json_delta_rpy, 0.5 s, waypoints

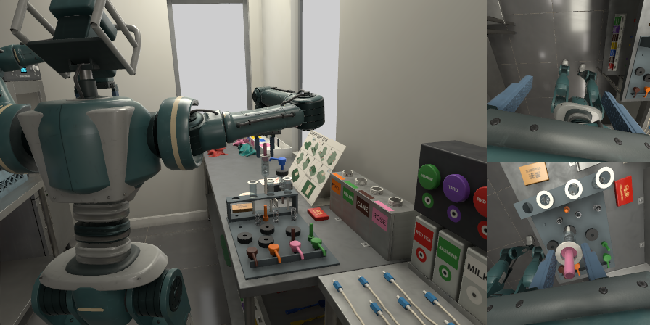R 415 -404 298, 1 0 -100, 18 -98 0, 40. L 322 144 487, 0 0 -100, 0 -100 0, 110. Base. Camera -707 -430 595, 96 9 -28, 8 -100 -5

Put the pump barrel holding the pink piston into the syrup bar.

{"right": {"position": {"x": -82.4, "y": -174.4, "z": 33.4}, "rotation": {"roll": -0.1, "pitch": 0.4, "yaw": -6.8}, "grip": 0.33}, "left": {"position": {"x": 0.1, "y": 0.1, "z": 0.0}}, "base": {"forward": -0.2, "left": -0.1, "turn_left": 0.0}}
